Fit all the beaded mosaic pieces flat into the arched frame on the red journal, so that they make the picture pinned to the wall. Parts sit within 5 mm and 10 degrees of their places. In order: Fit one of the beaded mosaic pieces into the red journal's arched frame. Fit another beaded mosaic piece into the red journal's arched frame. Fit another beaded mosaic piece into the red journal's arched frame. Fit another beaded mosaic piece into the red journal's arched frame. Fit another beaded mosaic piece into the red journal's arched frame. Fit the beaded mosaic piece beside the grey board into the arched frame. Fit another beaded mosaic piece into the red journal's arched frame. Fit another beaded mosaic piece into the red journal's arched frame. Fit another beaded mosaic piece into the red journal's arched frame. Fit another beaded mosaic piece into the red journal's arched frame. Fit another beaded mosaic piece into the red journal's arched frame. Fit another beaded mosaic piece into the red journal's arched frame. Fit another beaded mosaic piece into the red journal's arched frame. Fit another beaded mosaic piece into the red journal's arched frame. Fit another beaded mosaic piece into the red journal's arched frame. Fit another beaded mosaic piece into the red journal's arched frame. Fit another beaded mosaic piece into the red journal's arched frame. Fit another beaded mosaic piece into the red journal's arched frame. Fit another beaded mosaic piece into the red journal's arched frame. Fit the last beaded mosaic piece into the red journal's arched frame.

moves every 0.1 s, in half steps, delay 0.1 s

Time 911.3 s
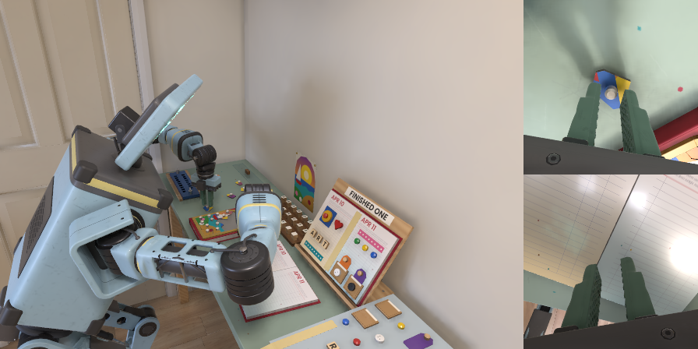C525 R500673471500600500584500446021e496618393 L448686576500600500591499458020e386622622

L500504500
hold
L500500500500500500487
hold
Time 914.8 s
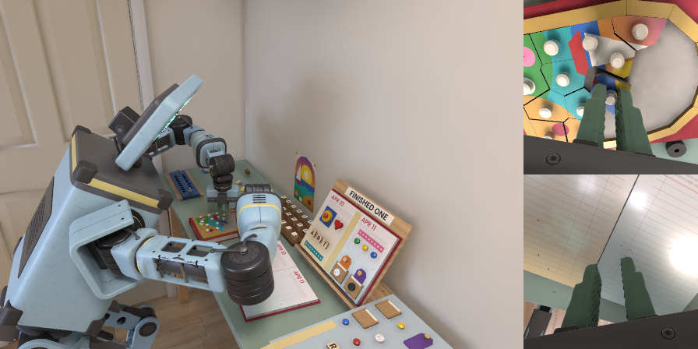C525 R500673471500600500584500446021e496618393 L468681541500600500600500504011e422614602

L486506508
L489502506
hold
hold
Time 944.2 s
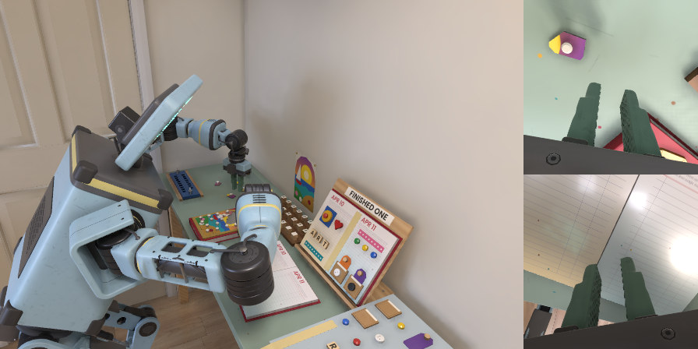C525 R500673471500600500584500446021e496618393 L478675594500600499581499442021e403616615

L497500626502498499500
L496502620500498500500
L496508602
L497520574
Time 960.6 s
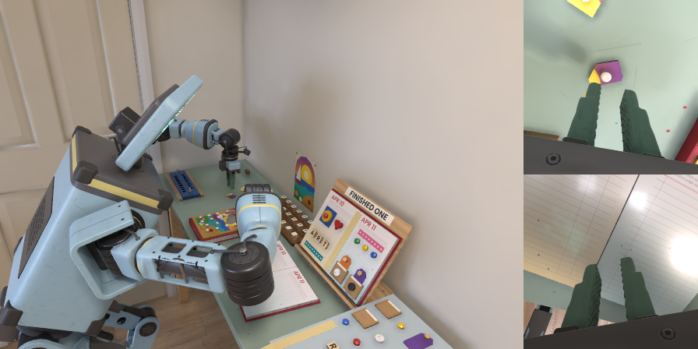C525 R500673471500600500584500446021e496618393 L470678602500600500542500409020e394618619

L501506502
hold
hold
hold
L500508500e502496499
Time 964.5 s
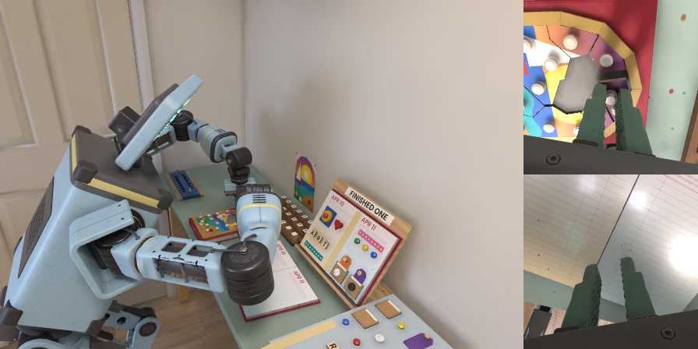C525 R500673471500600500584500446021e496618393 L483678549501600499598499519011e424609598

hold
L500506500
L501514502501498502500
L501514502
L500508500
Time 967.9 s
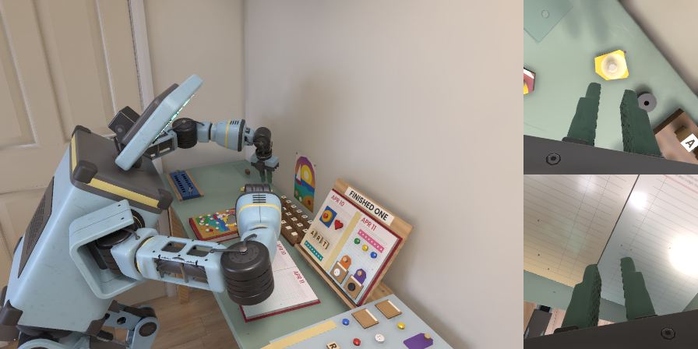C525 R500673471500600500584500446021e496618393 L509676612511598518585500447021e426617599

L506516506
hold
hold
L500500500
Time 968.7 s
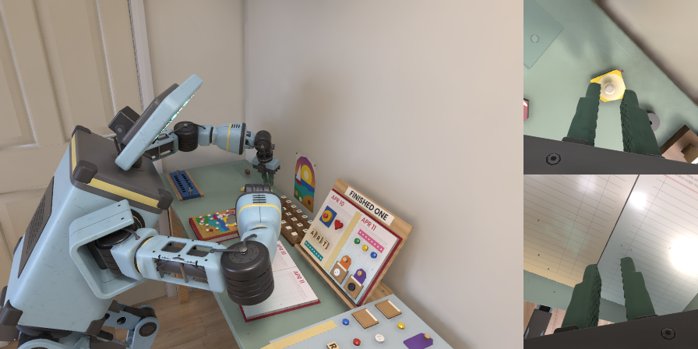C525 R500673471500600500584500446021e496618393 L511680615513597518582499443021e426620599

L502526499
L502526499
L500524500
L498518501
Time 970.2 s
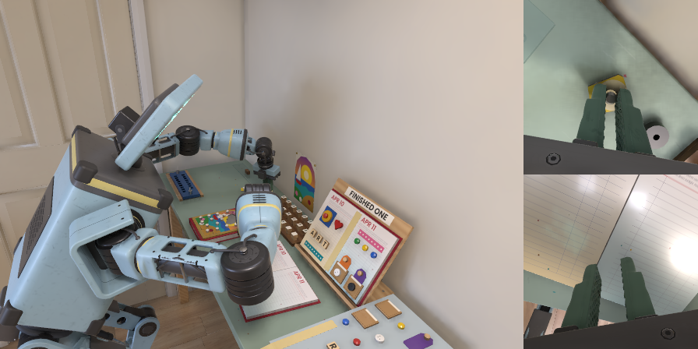C525 R500673471500600500584500446021e496618393 L511686615512598518582500443011e428623598

L493444488500492500500
L485444472500478500500
L473456449500464500500
L462474425500450500500
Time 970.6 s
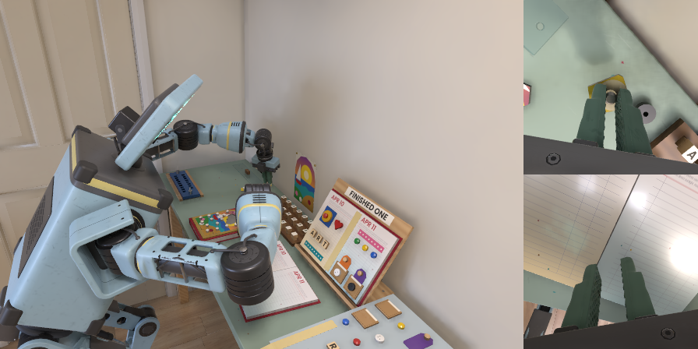C525 R500673471500600500584500446021e496618393 L509676611511598519587500450011e426617598

L452488406498440501500e491464500
L447498392498434501500
L442500384498430501500
L439502378499428503500
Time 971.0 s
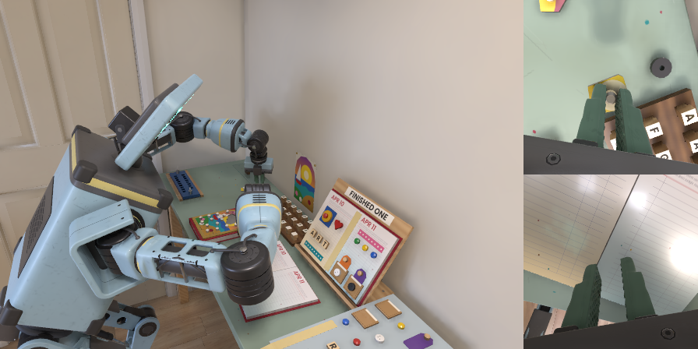C525 R500673471500600500584500446021e496618393 L500672592503598521600499491011e423610599

L439500378498428501500
L440500380498430501500e515478474
L440500380498430501500
L446502391498432501500
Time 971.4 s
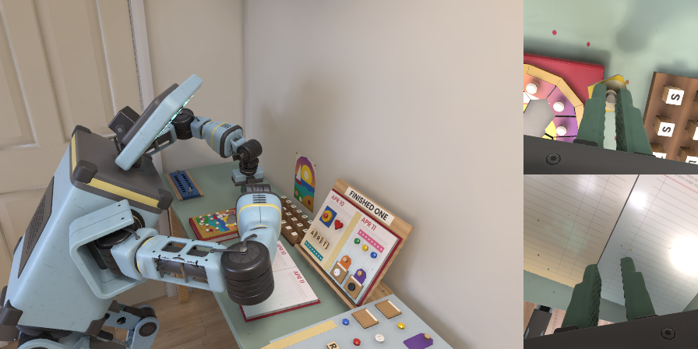C525 R500673471500600500584500446021e496618393 L486672565492598519590499543011e426605595

L453502405498436501500
L467510429498450501500
L479518452498466501500
L489522474498482501500
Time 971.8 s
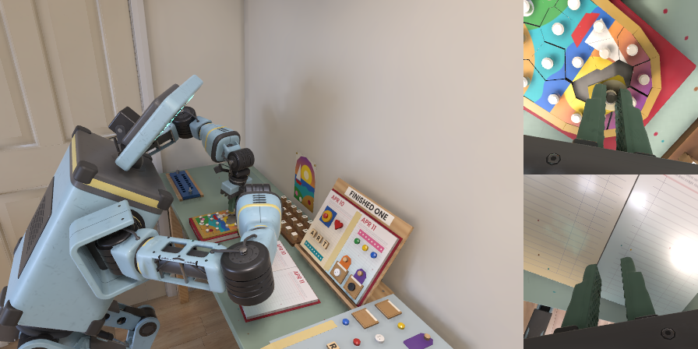C525 R500673471500600500584500446021e496618393 L476673545484598513562500578011e429603590

L495520491
L500512500
hold
hold
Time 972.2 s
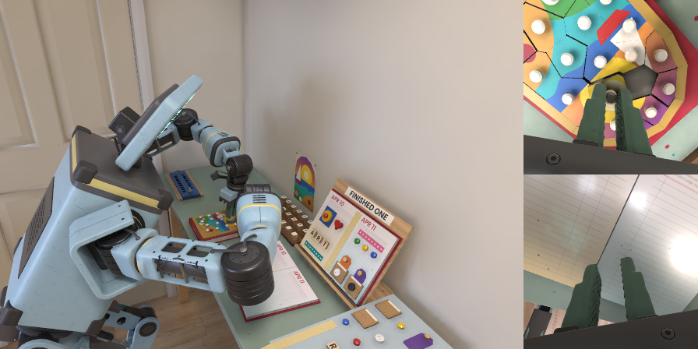C525 R500673471500600500584500446021e496618393 L474677542483598511556501583011e430605589

L503508501502500499500
L503514501
L503514501
L503508501
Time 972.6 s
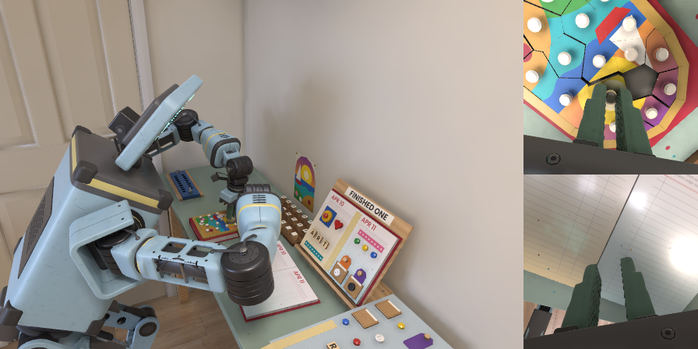C525 R500673471500600500584500446021e496618393 L475679542483598511555500583011e431606589

L500508500
L500510500
L499508498
L500504496
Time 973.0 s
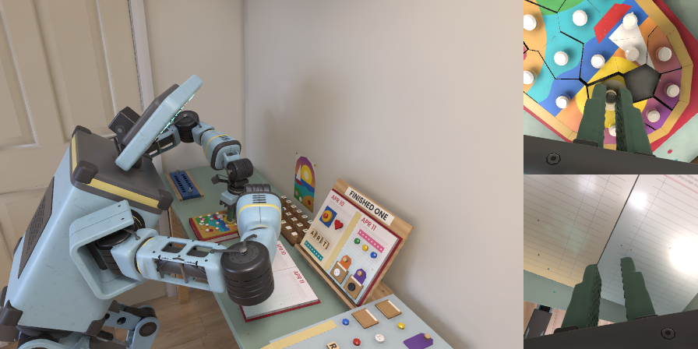C525 R500673471500600500584500446021e496618393 L475681542483598511556500583011e431607588

L501502497
hold
hold
L502502499500500500510
L502502499500500500507
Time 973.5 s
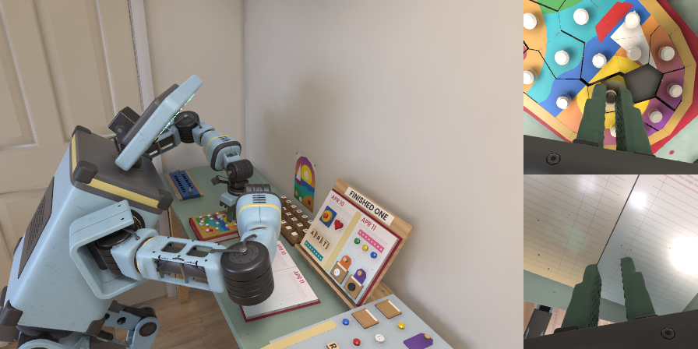C525 R500673471500600500584500446021e496618393 L475682542483598512556500583011e432607588

hold
hold
L498494501
L498486501e496484497
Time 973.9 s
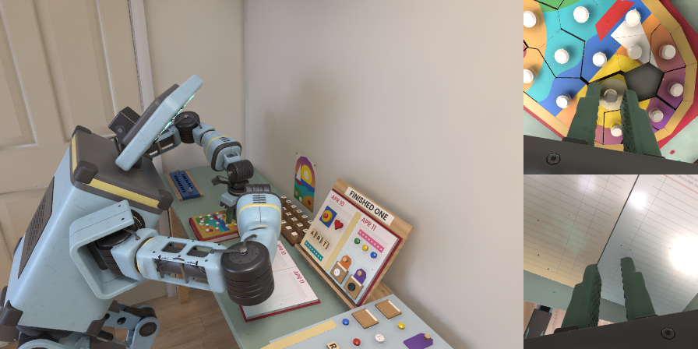C525 R500673471500600500584500446021e496618393 L475682541483598512556500583018e432607588

L499476503e495480498
L501468506
L503472523499500498503
L506484545498500496500
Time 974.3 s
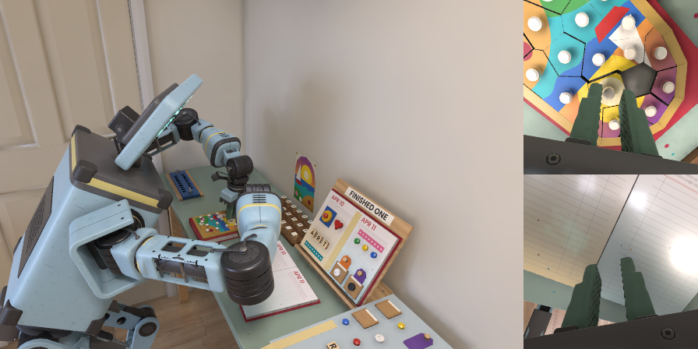C525 R500673471500600500584500446021e496618393 L475676543483598512556500583018e429603589

L507494569497500495500
L509500593496500493500
L510502608494500494500
L511500614494502494500
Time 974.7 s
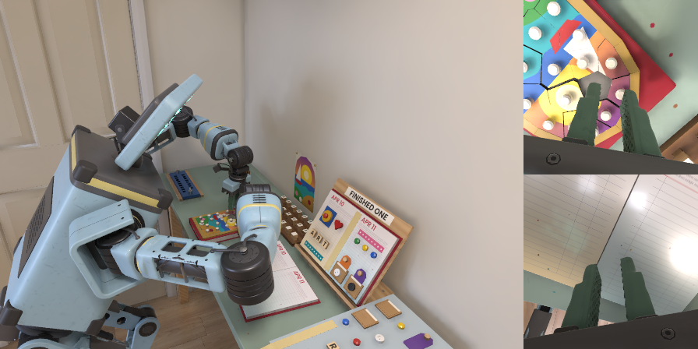C525 R500673471500600500584501446021e496618393 L477675557487599509556499583021e423604597

L512500616496502493500e451512544
L513500618496500493500e458512536
L513500618496500493500e460510531
L512500616495500491500
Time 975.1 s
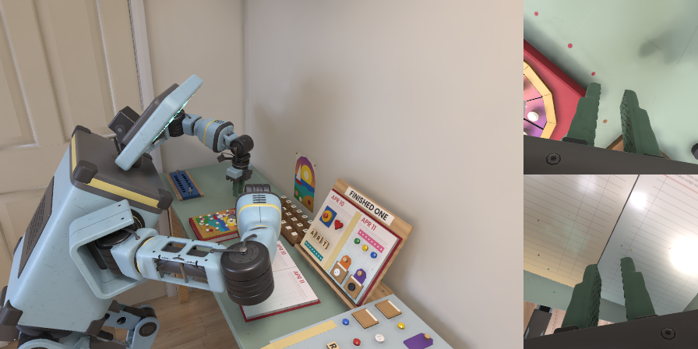C525 R500673471500600500584500446021e496618393 L479675582492600506556500583021e412608607

L512500612496500493500
L512502607496500493500
L510508590496502493500
L509518568497502495500
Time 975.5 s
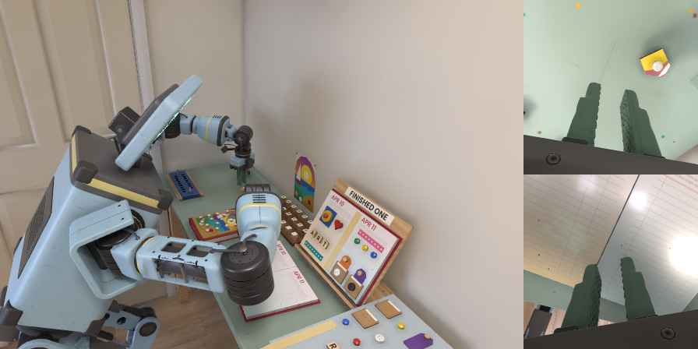C525 R500673471500600500584500446021e496618393 L482675610498600501556500583021e406613613

L505526543
L502524521501500497500
L502516508
hold
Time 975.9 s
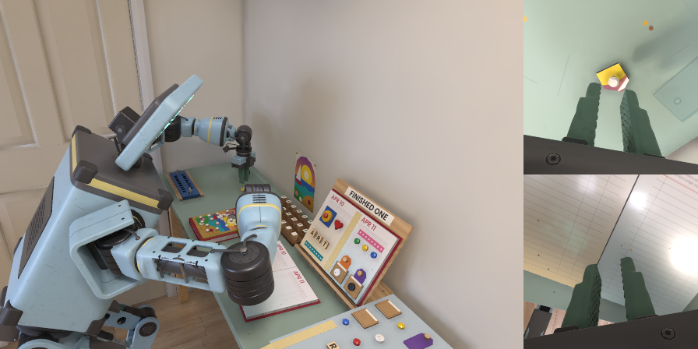C525 R500673471500600500584500446021e496618393 L483680618501600501557499582021e406616614

hold
hold
L500508500
L500516500
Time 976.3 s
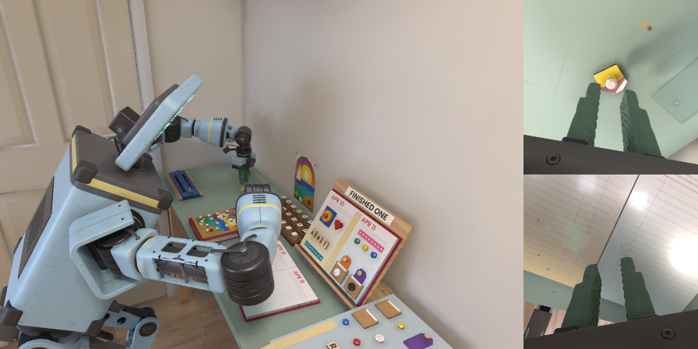C525 R500673471500600500584500446021e496618393 L483681618501600501557499582021e406616614

L498522501
L500524500
L500526500
L500522500
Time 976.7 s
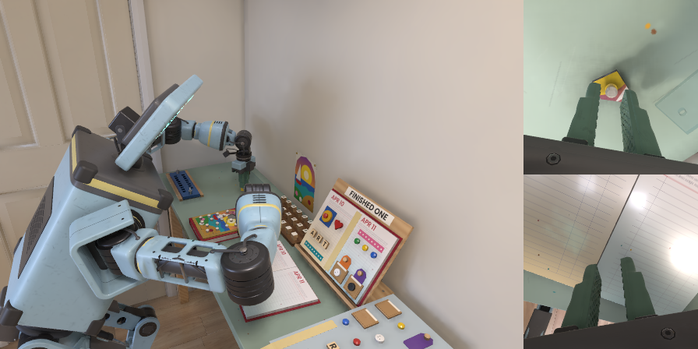C525 R500673471500600500584500446021e496618393 L483686618501600501557499582021e406619614

L500512500
hold
L500500500
L500500500500500500487
hold
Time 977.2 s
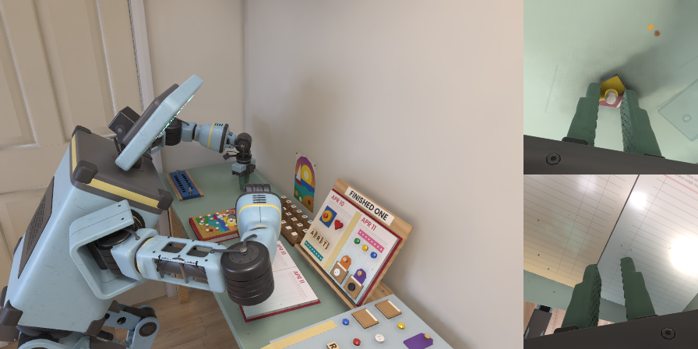C525 R500673471500600500584500446021e496618393 L483688618501600501557499582021e407619614

hold
hold
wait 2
L500490500
L499478498
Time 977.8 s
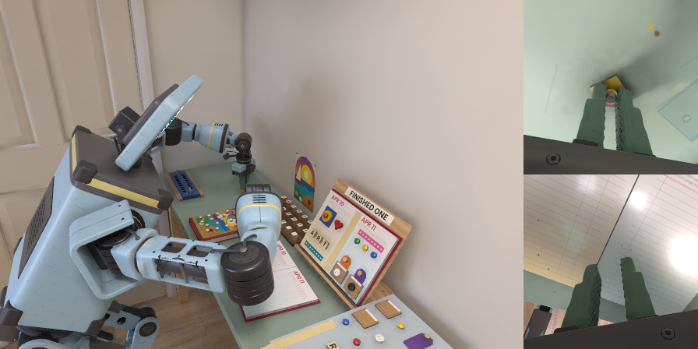C525 R500673471500600500584500446021e496618393 L483688618501600501557499582011e407620614

L500458496500496500500
L499446489498492501500e495468496
L497446472498482501500
L494456451501468502500
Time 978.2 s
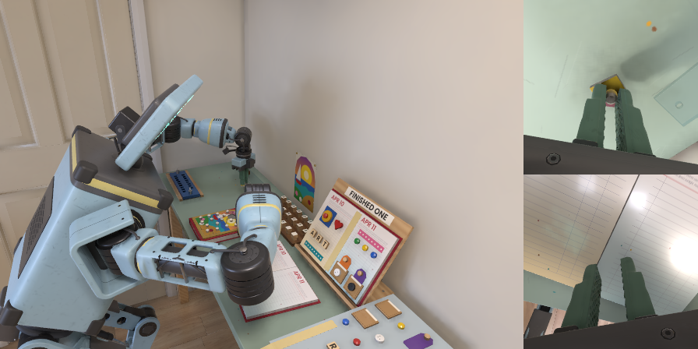C525 R500673471500600500584500446021e496618393 L483679617501600500554499584011e406615613

L493474427501452502500
L489488408500444500500
L489496395500438500500
L488500388500436500500e510474485
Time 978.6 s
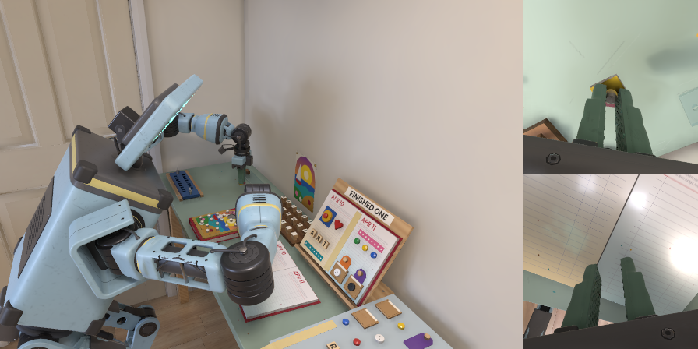C525 R500673471500600500584500446021e496618393 L482673602500600501524499597011e405609613

L488500388498436501500e518470479
L488500388498436501500
L488500388500436500500
L488500388500436500500
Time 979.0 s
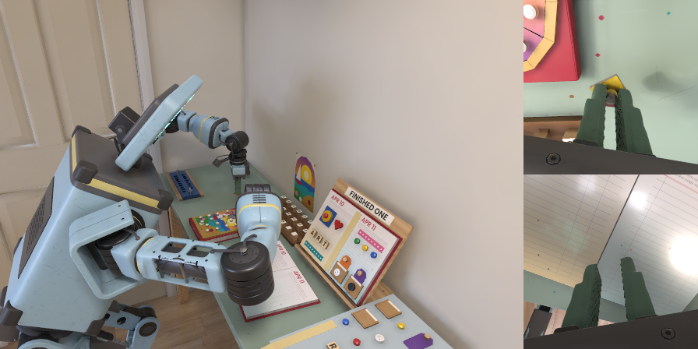C525 R500673471500600500584500446021e496618393 L478673574500600501470500595011e411602606

L490500401498440501500
L491502416498444501500
L493510440500456500500
L494518460500472500500
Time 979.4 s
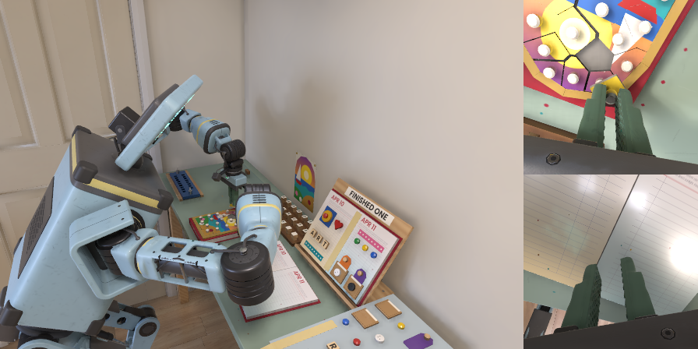C525 R500673471500600500584500446021e496618393 L476673555500600500436500577011e417599600

L499520480498486501500
L499520494e506500494
L500512500499498498500e501496497
Le498498501
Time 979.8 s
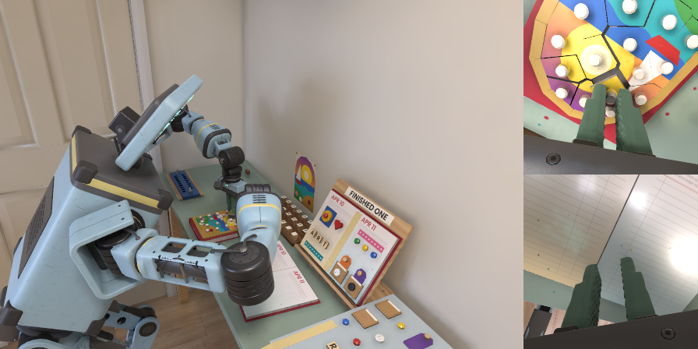C525 R500673471500600500584500446021e496618393 L476677550499600500426500567011e420599598

hold
hold
L500508500
L499514503502502499500
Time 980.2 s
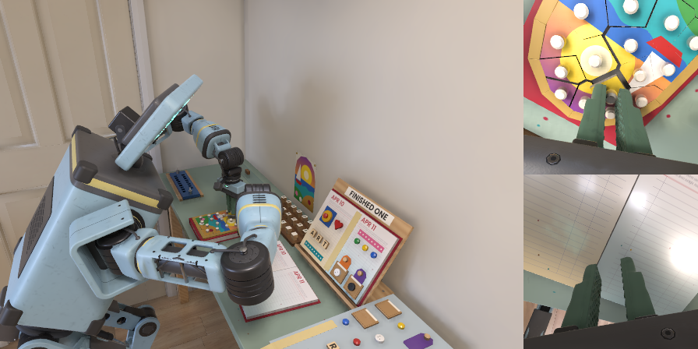C525 R500673471500600500584500446021e496618393 L476678550500600499426501567011e419599598

L499512503
L500508500
L500508500
L500510500
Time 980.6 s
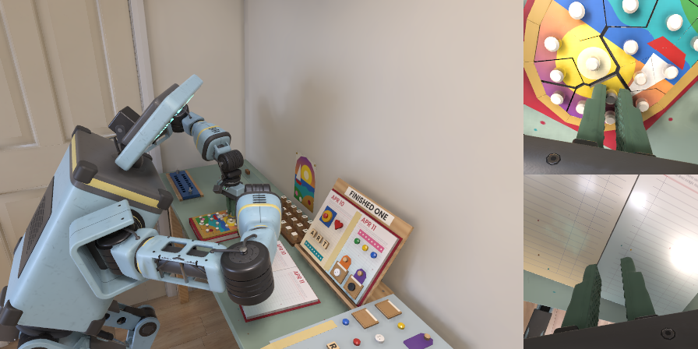C525 R500673471500600500584500446021e496618393 L476680550501600500426500568011e420600598

L500508500
L500506500
hold
hold
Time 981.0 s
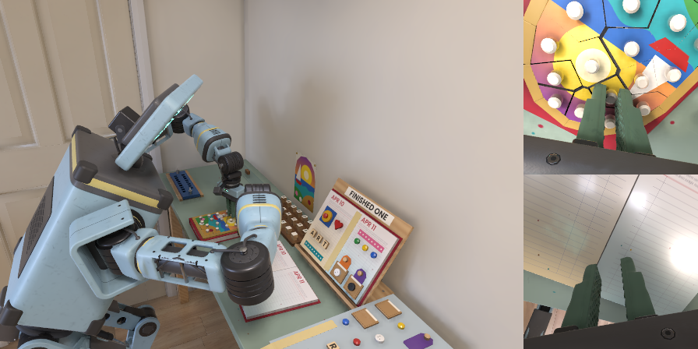C525 R500673471500600500584500446021e496618393 L476682550501600500426500568011e420600598

L500500500501500502510
L500500500500500500507
hold
hold
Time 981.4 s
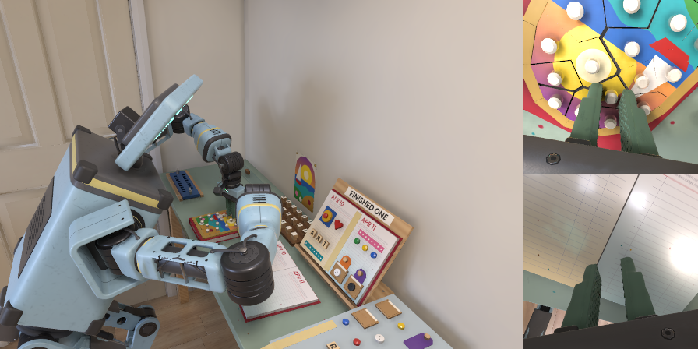C525 R500673471500600500584500446021e496618393 L476682550501600500426500568018e421600598

L500498500
L500490500
L500478500
L500458500501502502500
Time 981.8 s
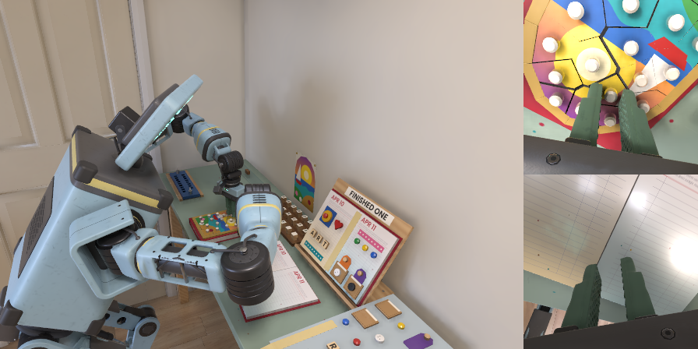C525 R500673471500600500584500446021e496618393 L476680550501600500426500568018e420600598

L502440504501506502540
L506422508500516500540
L509414513500526500540
L512414518500534500540
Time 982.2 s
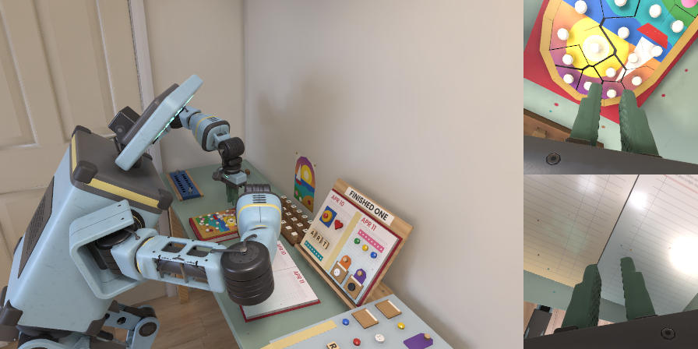C525 R500673471500600500584500446021e496618393 L477666551501600500433500574018e417595598

L513424520498536501540
L510440515498530501532
L507458510500518500500
L503480505500508500500
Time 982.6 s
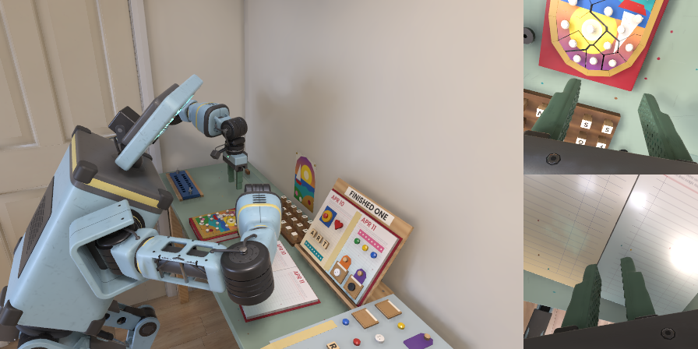C525 R500673471500600500584500446021e496618393 L479651555500600500452500588059e414592598

L501494502
hold
hold
hold
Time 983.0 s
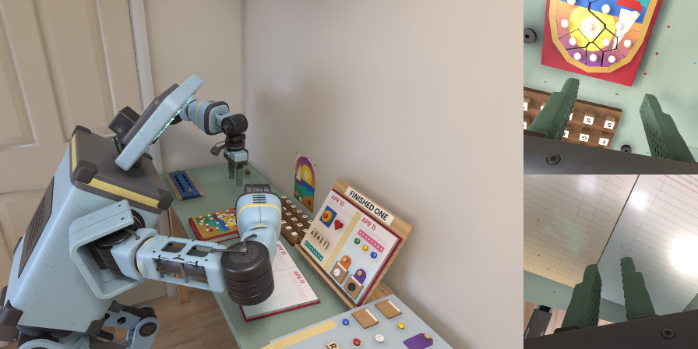C525 R500673471500600500584500446021e496618393 L479649555500600500454500589059e414591598

hold
hold
hold
hold
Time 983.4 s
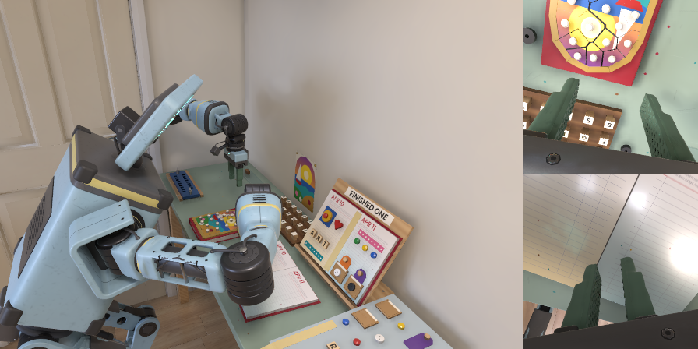C525 R500673471500600500584500446021e496618393 L479649555500600500454500589059e414591598

hold
hold
hold
hold
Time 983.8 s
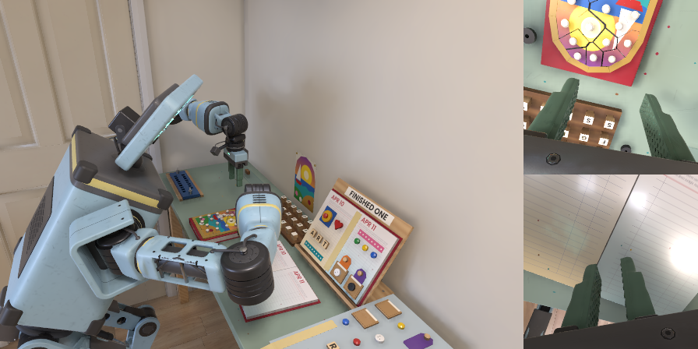C525 R500673471500600500584500446021e496618393 L479649555500600500454500589059e414591598

done
